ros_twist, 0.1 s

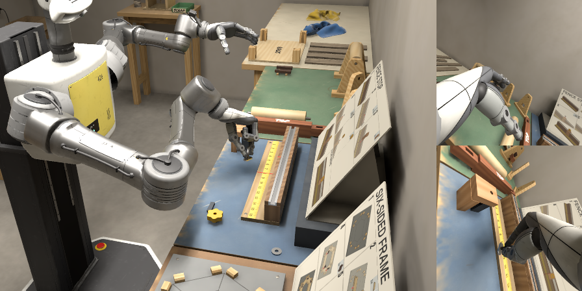R 578 55 72, 33 -29 -90, 72 69 5, 0, tips 17 39 134, 18 58 135, 7 49 68, -11 47 60. L 461 479 265, 72 -59 -38, -69 -70 -22, 104, tips 9 10 133, 25 -112 135, 6 -113 135, -11 -113 131. Base. Camera 808 -1088 750, -24 84 -49, 97 26 -2

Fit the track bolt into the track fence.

right_twist: {linear: {x: -0.002, y: -0.003, z: 0.006}, angular: {x: 0.00, y: 0.00, z: 0.00}}
right_gripper: {position: 0.000}
right_thumb: {thumb_x: 0.000, thumb_y: 0.000, thumb_z: 0.000}
right_index: {index_x: 0.000, index_y: 0.000, index_z: 0.000}
right_middle: {middle_x: 0.000, middle_y: 0.000, middle_z: 0.000}
right_ring: {ring_x: 0.000, ring_y: 0.000, ring_z: 0.000}
left_twist: {linear: {x: 0.000, y: 0.000, z: 0.000}, angular: {x: 0.00, y: 0.00, z: 0.00}}
left_gripper: {position: 0.104}
left_thumb: {thumb_x: 0.000, thumb_y: 0.000, thumb_z: 0.000}
left_index: {index_x: 0.000, index_y: 0.000, index_z: 0.000}
left_middle: {middle_x: 0.000, middle_y: 0.000, middle_z: 0.000}
left_ring: {ring_x: 0.000, ring_y: 0.000, ring_z: 0.000}
cmd_vel: {linear: {x: 0.000, y: 0.000}, angular: {z: 0.00}}
